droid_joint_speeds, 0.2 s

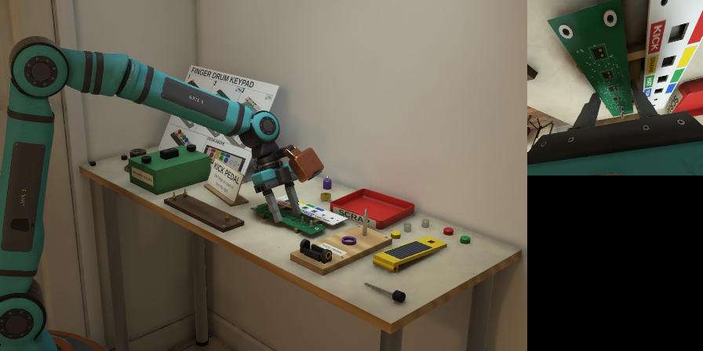R joints 28 7 109 -31 57 84, 607 -402 24, -5 -46 -89, 99 -11 0, 55. Base. Camera -677 -1452 737, 71 62 -35, 66 -75 -1

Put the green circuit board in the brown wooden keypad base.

[-0.01, -0.06, -0.05, 0.04, 0.10, -0.06, 0.59, 0.000, 0.000, 0.00]
